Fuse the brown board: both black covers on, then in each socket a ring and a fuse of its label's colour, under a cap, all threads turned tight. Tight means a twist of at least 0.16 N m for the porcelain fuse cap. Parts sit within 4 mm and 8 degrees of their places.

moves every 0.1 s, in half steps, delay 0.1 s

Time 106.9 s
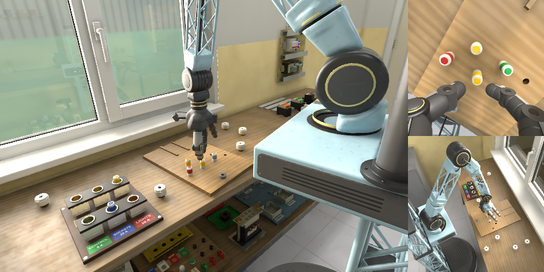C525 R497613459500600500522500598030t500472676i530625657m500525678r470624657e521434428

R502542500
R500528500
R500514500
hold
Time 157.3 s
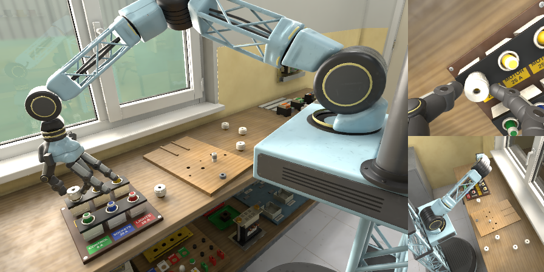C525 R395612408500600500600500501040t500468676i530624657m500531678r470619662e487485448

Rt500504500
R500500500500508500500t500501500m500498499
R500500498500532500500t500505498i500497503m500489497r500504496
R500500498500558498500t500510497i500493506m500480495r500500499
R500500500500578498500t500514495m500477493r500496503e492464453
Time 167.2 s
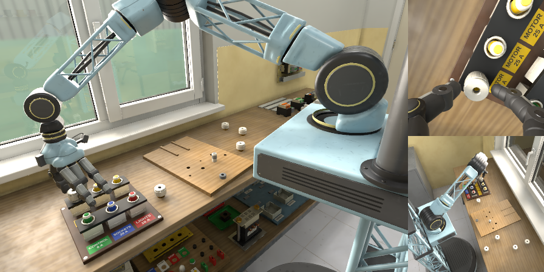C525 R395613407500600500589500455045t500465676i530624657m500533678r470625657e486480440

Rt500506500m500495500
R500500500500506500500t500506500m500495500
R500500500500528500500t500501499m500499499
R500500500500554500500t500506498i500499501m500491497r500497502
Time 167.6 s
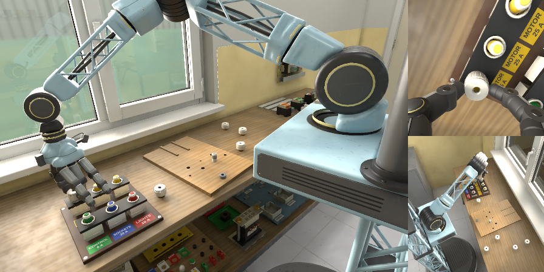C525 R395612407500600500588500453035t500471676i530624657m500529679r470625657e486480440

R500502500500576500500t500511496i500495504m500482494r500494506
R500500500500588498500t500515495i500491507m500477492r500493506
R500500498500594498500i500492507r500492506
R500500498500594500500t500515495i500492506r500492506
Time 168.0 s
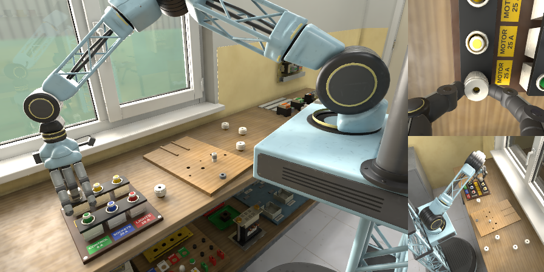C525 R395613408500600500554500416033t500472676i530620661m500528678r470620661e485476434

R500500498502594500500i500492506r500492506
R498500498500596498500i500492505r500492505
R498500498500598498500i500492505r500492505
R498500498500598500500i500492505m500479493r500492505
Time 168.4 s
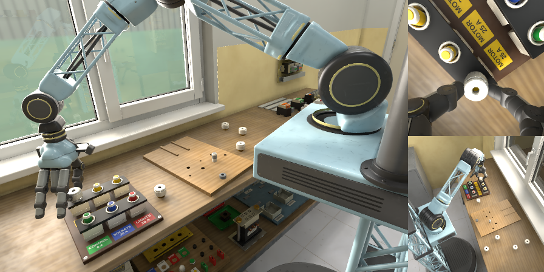C525 R395613408500600500486500401032t500472676i530610668m500527677r470611668e484472425

R499500496500598500500i500492505r500492505
R499500496500598500500r500492505
R498500498500598500500
R497500496500598500500
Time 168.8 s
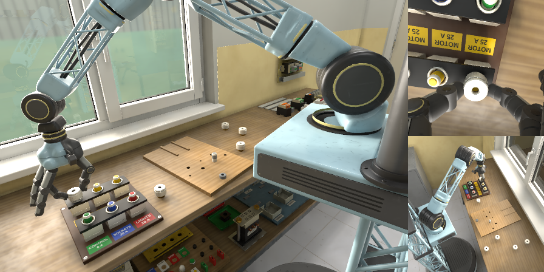C525 R395613408500600500423500436032t500471676i530601674m500526677r470601674e483469416

R497500496500600500500
R496500497500602500500
R497500496502602500500
R497500496502602500500
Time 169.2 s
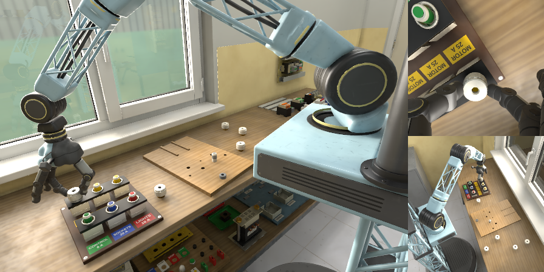C525 R395613408500600500400500505032t500470676i530600675m500526677r470598676e481467406

R497500496500602500500m500482494r500501499
R494500497500604500500
R494500497502604500500
R494500497502604502500r500498500
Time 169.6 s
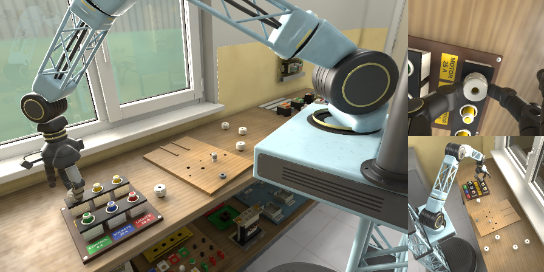C525 R396613408501600500432501573032t500470676i530600675m500526677r470598675e480467395

R494500497502602502500
R494500497500600500500m500481494r500497501
R494500499500598500500
R494500499502598500500
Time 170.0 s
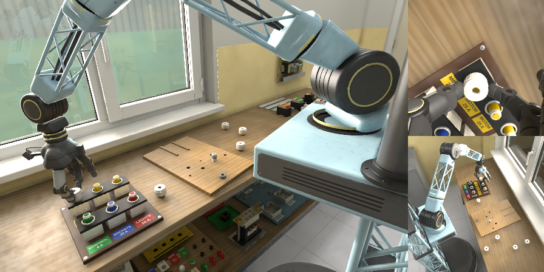C525 R396613407501600499510501599032t500471676i530600675m500526678r470596675e479469383

R494500499502598500500
R494500501502598500500
R496500501502596500500m500478492r500499500
R496500501502582502500
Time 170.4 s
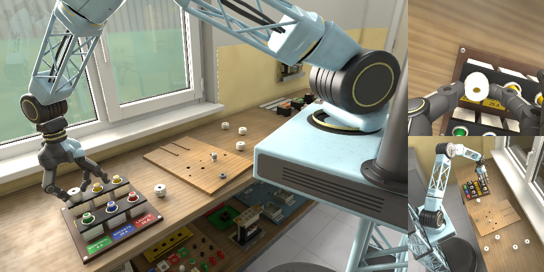C525 R396613407501600500568500574032t500472676i530600675m500527678r470595676e479471375

R496500503500562502500
R497500504500536500500
hold
hold
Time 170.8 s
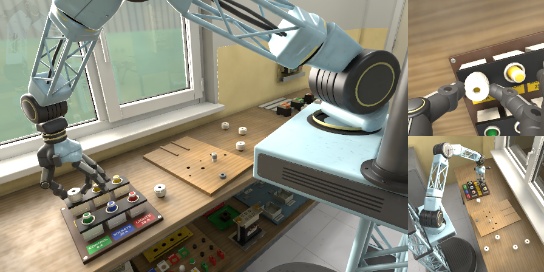C525 R395613407500600500594500535032t500473676i530600675m500528678r470594676e478473369

R499500504500516500500
R499500504500534500500
R499500504500542500500
R499500504502542500500
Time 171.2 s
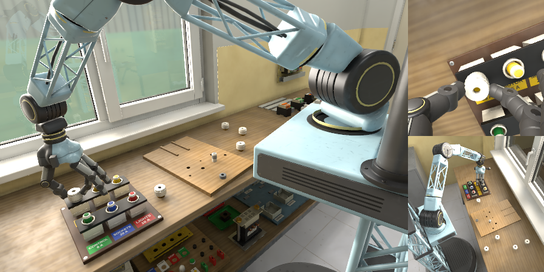C525 R395613407501600500598500522032t500473676i530600675m500528678r470594676e478474367

R500500502502538500500
R500500502500532500500
R500500502500526500500
R500500502500522500500
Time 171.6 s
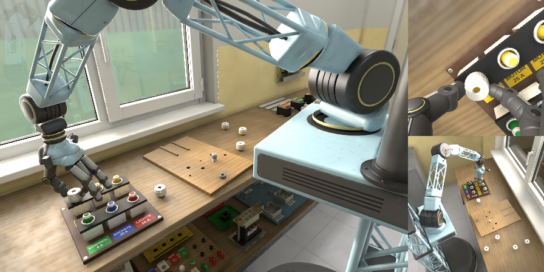C525 R395613407500600500600500493032t500473676i530600675m500528678r470594676e478476364

R500500502500516500500
R500500502500510500500
R500500502500506500500
hold
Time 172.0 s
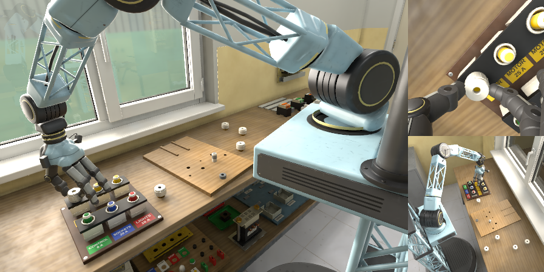C525 R395613407500600500598500480032t500473676i530600675m500528678r470594676e478477362

hold
R500500502500512500500
R500500502500524500500
R500500502500526500500
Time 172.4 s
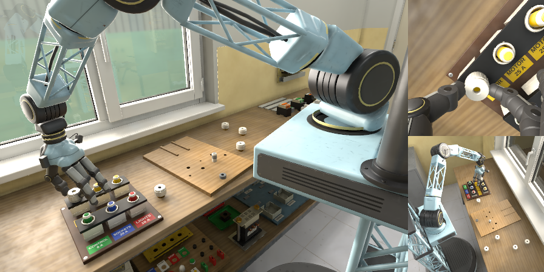C525 R395613407500600500596499474032t500473676i530600675m500528678r470594676e478477362

R500500502502522500500
R500500500502516500500
R500500500500512500500e500508484
hold
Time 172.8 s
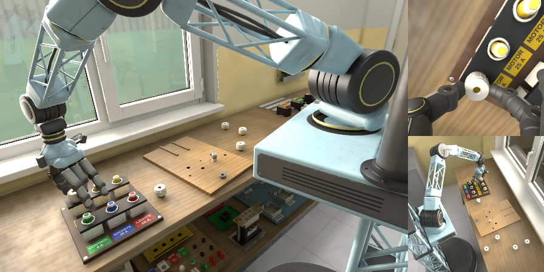C525 R395613407500600500592500461032t500473676i530600675m500528678r470594676e478478360

hold
hold
Rt500507498m500488497
R500500502500498500500t500499500m500499500
Rm500501500
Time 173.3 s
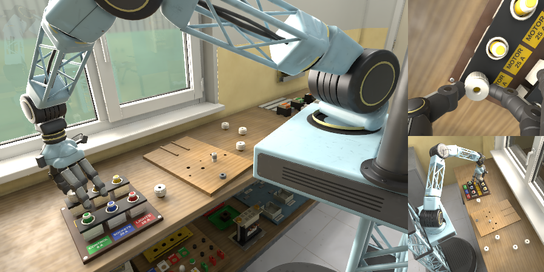C525 R395613407500600500591500458032t500473676i530600675m500528678r470594676e477479359

R502500500t500499500
Rt500499500
R502498500t500498500i500502499m500500499r500502499
R500484500t500494500i500503498m500504500r500504498
R504468501500496500500t500490500i500513492m500508500r500514493
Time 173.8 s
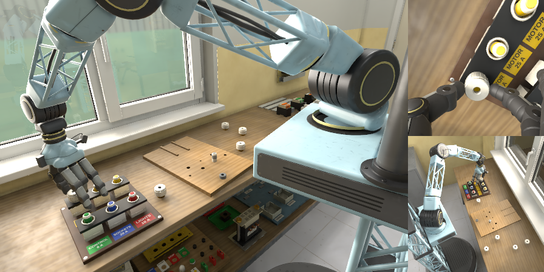C525 R395613407500600500591500459037t500471676i530600675m500531678r470594676e477479359

R525454507500470500500t500492500i500514491m500506500r500522488
R550448515500442500500i500514490m500502500r500520488
R566458519500426500500t500499500i500511492r500515490
R572476520500420500500i500510492r500509492
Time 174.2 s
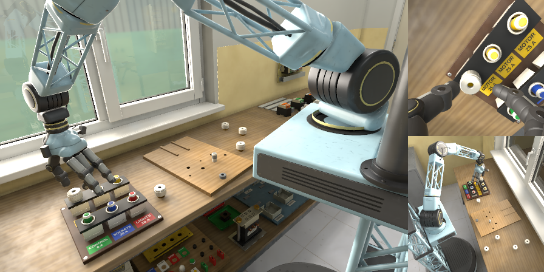C525 R402603409500600500599500487051t500462676i530615665m500536678r470616664e485465363

R572490518500418500500i500508494r500506495
R570494517500416500500r500504496
R568496517500414498500
R566500519500412498500i500502498
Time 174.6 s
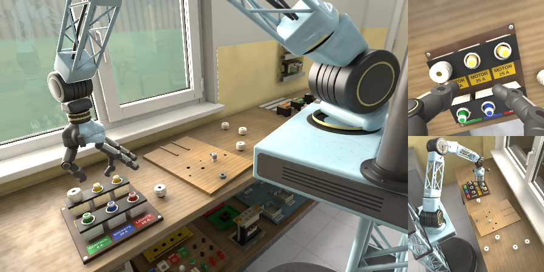C525 R415601412499600500592501540050t500462676i530623658m500536678r470623658e491454370

R568500519500410498500i500502498
R570498517498410498500
R570498517498408498500
R570502519500406500500
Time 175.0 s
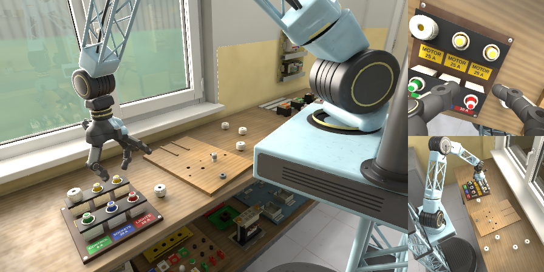C525 R432601417500600500540500592050t500462676i530623659m500536678r470624657e500443386

R574504520500406500500i500503497
R578506521500406498500
R578512521498410498500
R578522521498414500500
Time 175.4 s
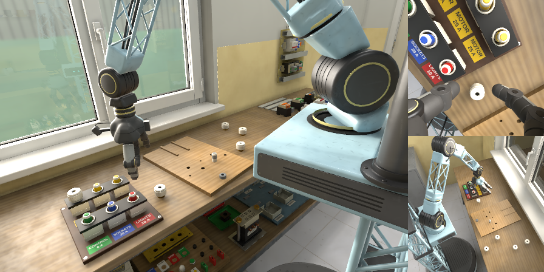C525 R446602420500600501479499598050t500462676i530623659m500536678r470624657e506437396

R568530519500428500500
R543532512500450500500
R520526503498472498500
R506514501
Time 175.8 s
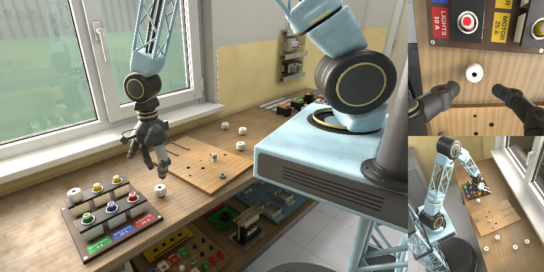C525 R459608424499600500432499573050t500462676i530622659m500536678r470624657e510436407

hold
hold
R500500500500500500500
R500506500
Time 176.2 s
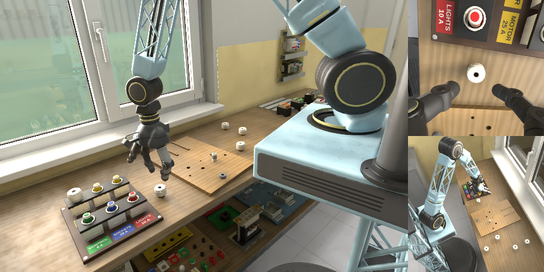C525 R460609424500600500429500570050t500462676i530622659m500536678r470624657e509437409

R500520498
R499540496
R499560496
R498564498
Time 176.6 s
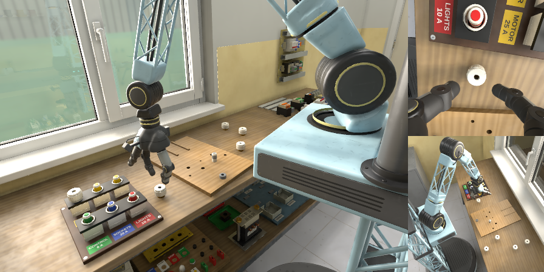C525 R460614424500600500429500570050t500462676i530622659m500536678r470624657e506440409

R498550500
R500530500
R502512500
hold
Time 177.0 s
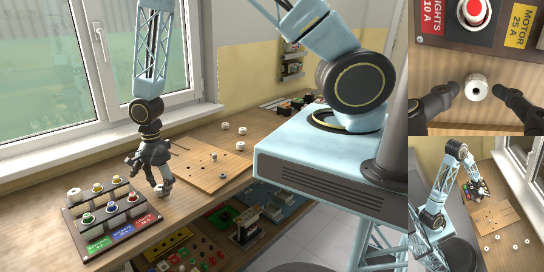C525 R459625423500600500429501570050t500462676i530622659m500536678r470624657e498447412

hold
Rt500509500m500491500
Rm500489500
hold
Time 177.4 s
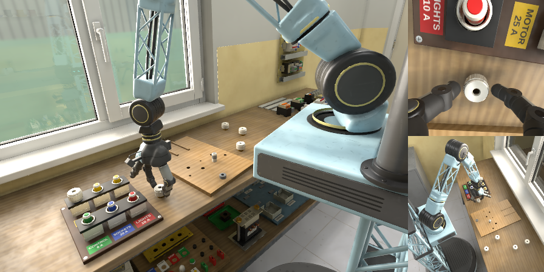C525 R459625423500600500429500570043t500466676i530622659m500532678r470624657e498448412

Rm500494500
Rt500504500m500492499
Rt500506499m500489498
Rt500507499m500486497
Rt500509498m500485496
Rt500511498m500485495
Rt500513497
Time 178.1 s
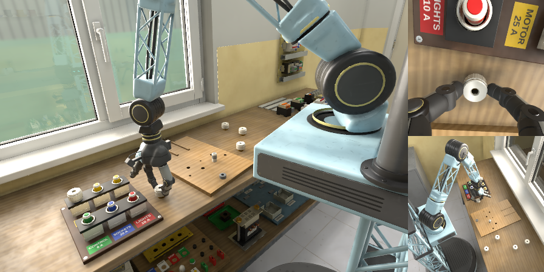C525 R459625423500600500429500570033t500469677i530622659m500526679r470624657e498448412

hold
hold
R500484500
R500464500
R500434500
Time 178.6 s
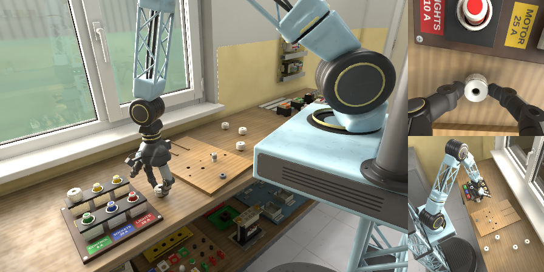C525 R459624423500600500429500570033t500471677i530622659m500527679r470624657e499447411

R500414498500496500500
R493408493500478500500
R486416486500456500500
R473442476500430500500
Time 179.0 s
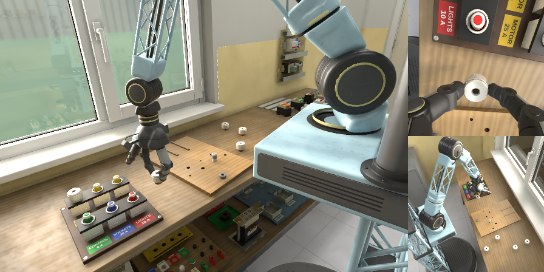C525 R459607422499600500424500565033t500471677i530622659m500527679r470624657e510436408

R462466467500412498500
R457484462500404498500
R459492462500402500500
R464494465498402500500
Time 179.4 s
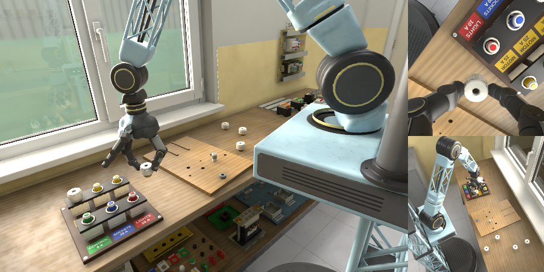C525 R452598416500600500401500510033t500471677i530622659m500527679r470624657e515433410

R464496467498404500500
R464498469498404502500
R466498467498404502500
R468498469500404502500e486520526
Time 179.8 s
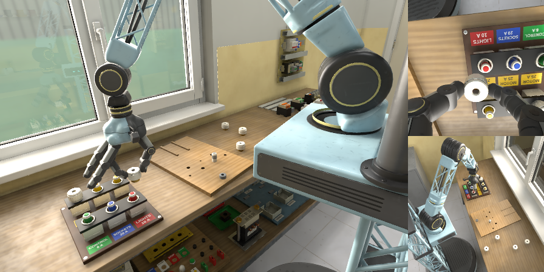C525 R444598409500600500419500441033t500471677i530622659m500527679r470624657e512436416

R466500469500404500500e482524526
R466500467498404500500e482526532
R466500469498404502500e483528536
R468500469498404502500
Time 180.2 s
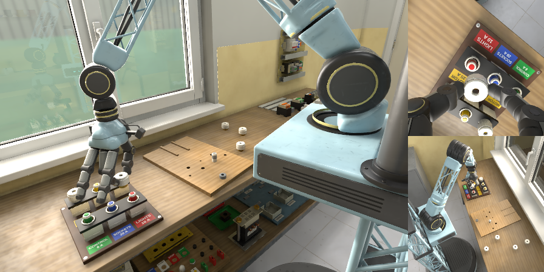C525 R437597402501600500478500402033t500471677i530622659m500527679r470624657e509441423

R466502467500404502500
R464502467500404502500
R464502465498404500500
R462502465498404500500
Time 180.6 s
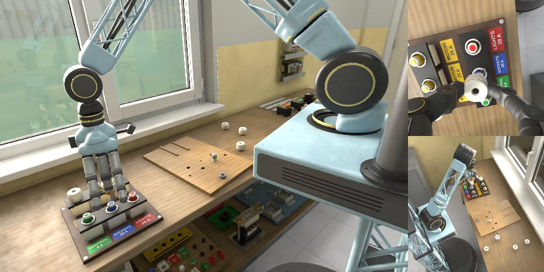C525 R429598395500600500548500412033t500471677i530622659m500527679r470624657e504448430

R461504462500404502500
R459506460500406502500
R459508462500414502500
R468512471498434502500
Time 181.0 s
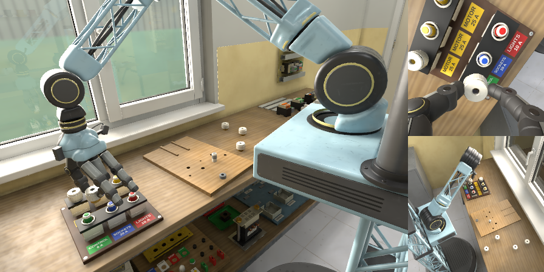C525 R421598387500600500594500465033t500471677i530622659m500527679r470624657e498459436

R479514479498456502500
R491508489500478502500
R497502496
hold
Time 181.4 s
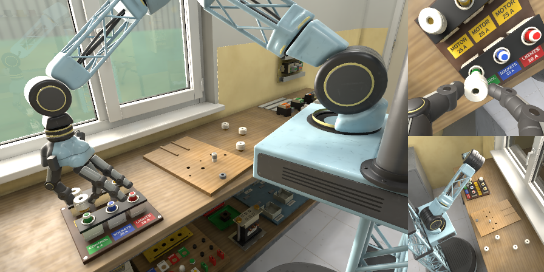C525 R415601383500600500600500501033t500471677i530622659m500527679r470624657e493466438

hold
hold
hold
R502512502
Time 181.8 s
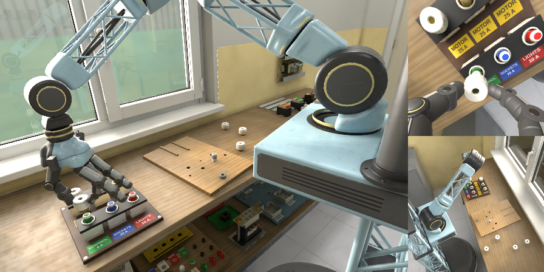C525 R415601382500600500600500501033t500471677i530622659m500527679r470624657e493466437

R502526502
R502538500
R502542500
R502536500
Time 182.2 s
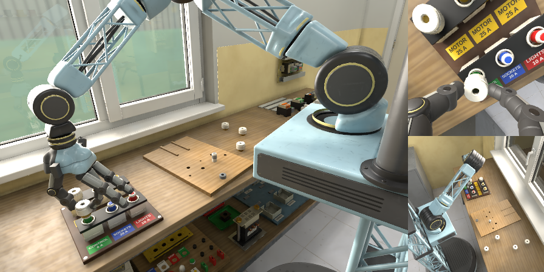C525 R416607383500600500600500501033t500471677i530622659m500527679r470624657e491468437

R500522500
R500510500
hold
hold
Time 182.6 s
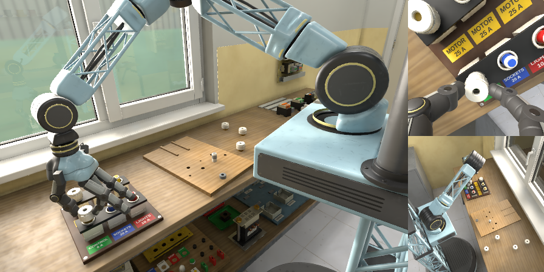C525 R416611383499600500600501501033t500472676i530622659m500528679r470624657e489471437

R500504500500528498500
R500502500500556498500
R500502498500578498500
R500502498500590498500
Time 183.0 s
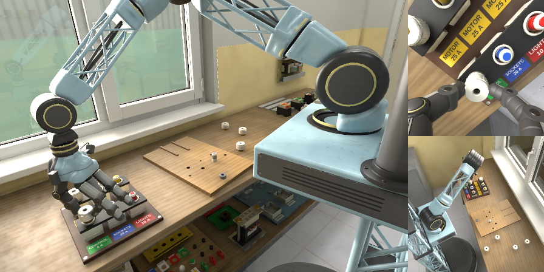C525 R416611383500600500597500474033t500473676i530623659m500528679r470624657e489469435

R501502496500596498500
R499502496500596500500
R499504496500598500500t500498500i500502498m500493498
R499502496500600498500t500496500m500490497e498482455
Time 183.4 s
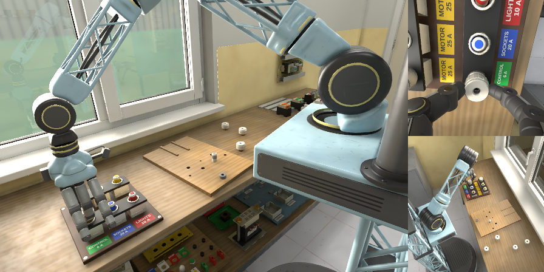C525 R416611383499600500558500418032t500473676i530623659m500528679r470624657e489463425

R497502496500600498500t500496499m500488496
R498504498500600498500m500487496
R498502500500602500500t500502499m500487496
R498500502500602500500t500507499
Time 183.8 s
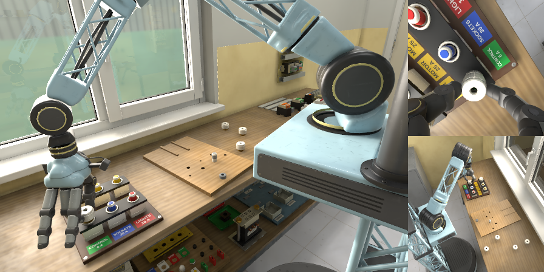C525 R415611381500600500487500401034t500466676i530622660m500523677r470624657e489459415

R498500502502602500500
R498500500502604498500
R500500500500606500500t500508500i500501499m500503501
R500502500500608500500t500512499m500504502
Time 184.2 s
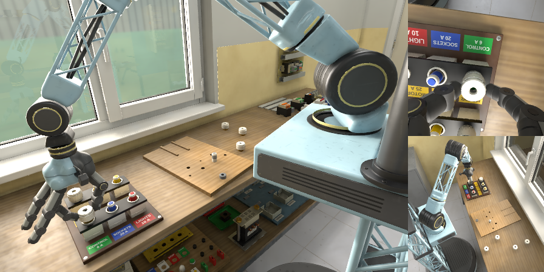C525 R415611382500600500421500438033t500467676i530622660m500523677r470624657e489456403

R500500500500608500500t500516498m500505502
R496502497500606500500t500518497
R494502497500606500500t500519496m500499500
R492502499502606500500t500519494m500498499
